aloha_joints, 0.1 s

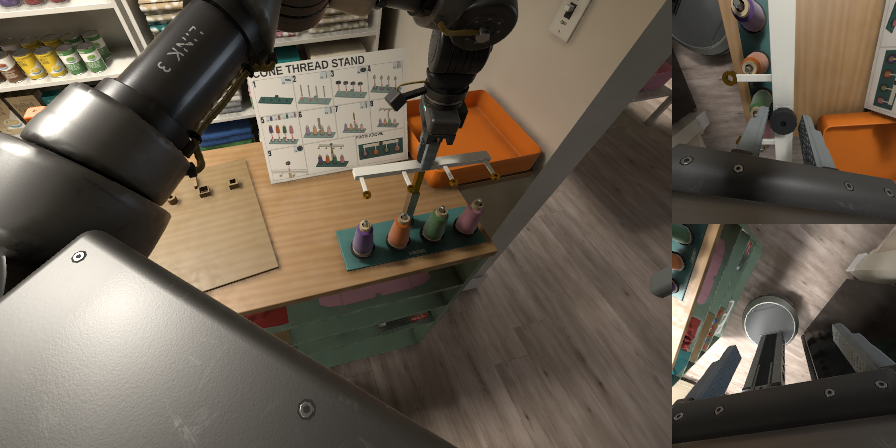R joints 142 36 -106 134 -71 41 -171, 362 -222 1269, 0 0 -100, 0 -100 0, 110. L joints 108 5 -118 70 -71 27 90, 615 113 1098, -1 0 -100, 90 44 -1, 37. Torso joints 838. Base. Head 29 54. Camera 114 35 1524, 51 29 -81, 49 -87 0
[1.892, 0.094, -2.067, 1.214, -1.246, 0.465, 1.573, 0.34, 2.485, 0.628, -1.854, 2.343, -1.233, 0.709, -2.979, 1.00, 0.838, 0.000, 0.000, 0.000, 0.511, 0.947]

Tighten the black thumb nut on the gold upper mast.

[1.882, 0.100, -2.044, 1.214, -1.262, 0.449, 2.117, 0.34, 2.484, 0.628, -1.855, 2.345, -1.232, 0.707, -2.978, 1.00, 0.838, 0.000, 0.000, 0.000, 0.511, 0.946]
